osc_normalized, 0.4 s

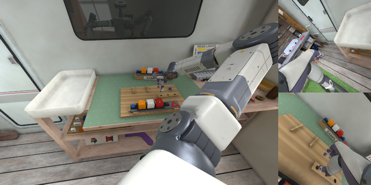R 292 -694 83, -1 0 -100, 69 -72 -1, 23, tips 15 20 124, 15 73 125, 6 44 74, -10 40 66, -21 39 60. L 625 2 258, 0 0 -100, -100 0 0, 96, tips 15 12 123, 21 -106 124, 4 -106 125, -13 -107 122, -28 -104 102. Base. Head -59 39. Camera 94 -73 552, 40 -67 -63, -86 -52 0

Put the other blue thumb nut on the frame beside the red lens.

[-0.202, -0.470, -0.108, 0.005, -0.001, 0.048, 0.53, 0.000, 0.000, 0.000, 0.000, 0.000, 0.000, 0.000, 0.000, 0.000, 0.000, 0.000, 0.000, 0.000, 0.000, 0.000, 0.000, 0.000, 0.000, 0.000, 0.000, 0.000, -1.00, 0.000, 0.000, 0.000, 0.000, 0.000, 0.000, 0.000, 0.000, 0.000, 0.000, 0.000, 0.000, 0.000, 0.000, 0.000, 0.000, 0.000, 0.000, 0.000, 0.000]
